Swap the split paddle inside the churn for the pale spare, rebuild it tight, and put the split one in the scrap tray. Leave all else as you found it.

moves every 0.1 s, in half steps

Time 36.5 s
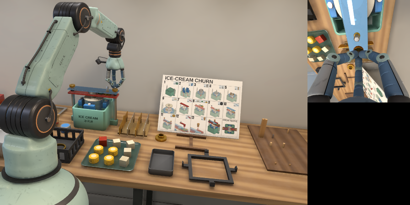C523 R456616570499600499577501564006t500489645i509505644m491505645e430526491

R500500500501616498500
R500500500500614500500
R500500500500614500500t500499500
R500500500500616500500
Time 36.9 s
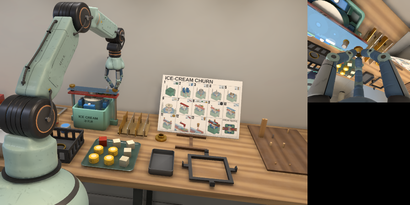C523 R456616570499600499598501482012t500486647i513507646m488507646e430526491

R500500500500616500500
R500500500500614500500
R500500500501614498500
R500500500501616498500
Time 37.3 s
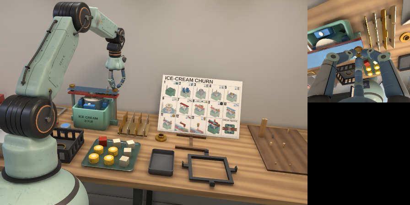C523 R456616570499600500549500413013t500486647i513507646m488507647e430526491

R498500499500616500500
R500502500500606500500
R500510500500566500500
R500516500500516500500
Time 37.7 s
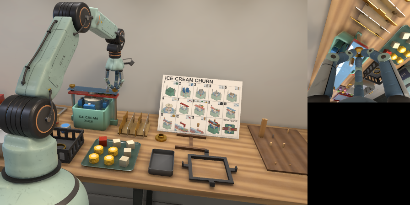C523 R456617569499600500490500400012t500486647i513507646m488507646e430526491

R499512502500454500500
R499508502500404500500
R502508501500384500500m499502501
R502508501500378500500i501499501
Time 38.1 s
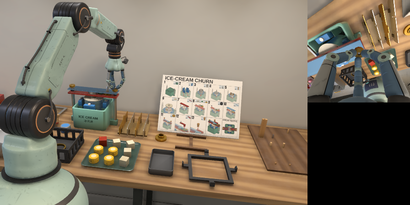C523 R455617569499600500556500417012t500486647i511508646m487505646e430526491

R502508501500380500500m500503501
R502508501500380500500
R502508501500378500500i502498501m500504501
R502508501500378500500
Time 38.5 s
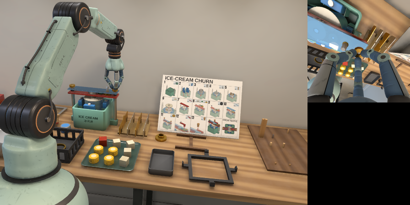C523 R456617569500600500600500492012t500486647i511507646m487505646e430526491

R500508503499378502500i503499502m500505502
R500508503499380502500
R502508501500380500500m500506502
R502508501500378500500i504500502
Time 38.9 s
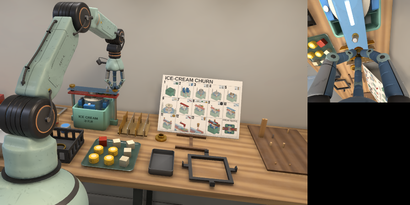C523 R456617569500600500569500573011t500486647i511506646m488505646e430526491

R500508503499380502500
R500508503499378502500i505501502m500507502
R499508502500378500500
R499508502500380500500
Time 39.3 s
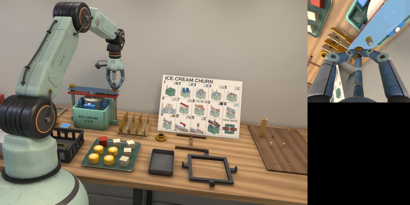C523 R456617569499600500486500599011t500486647i512506646m488506646e430526491

R499508502498378499500m499508502
R499508502498378499500
R499510502499376502500i505502502
R499510502499378502500m497505502
